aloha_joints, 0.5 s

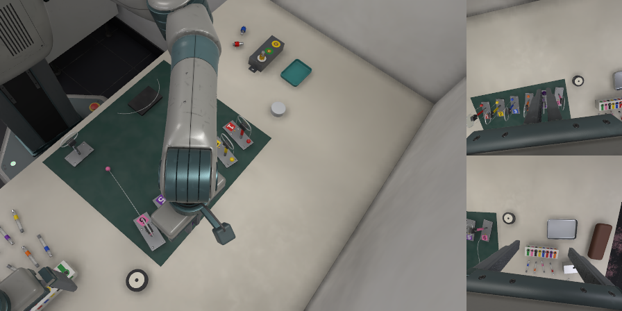R joints 105 40 -93 85 -79 98 -134, 669 -273 149, 0 0 -100, 0 -100 0, 128. L joints 107 6 -100 53 109 -94 48, 743 32 161, -1 -1 -100, 4 -100 1, 11. Torso joints 556. Camera 881 -82 869, -23 36 -90, 72 69 9
[1.871, 0.107, -1.750, 0.923, 1.900, -1.632, 0.844, 0.09, 1.838, 0.693, -1.625, 1.484, -1.379, 1.703, -2.343, 1.00, 0.556]

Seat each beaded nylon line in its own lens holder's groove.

[1.870, 0.107, -1.750, 0.923, 1.896, -1.628, 0.844, 0.08, 1.838, 0.693, -1.625, 1.483, -1.379, 1.703, -2.343, 1.00, 0.556]
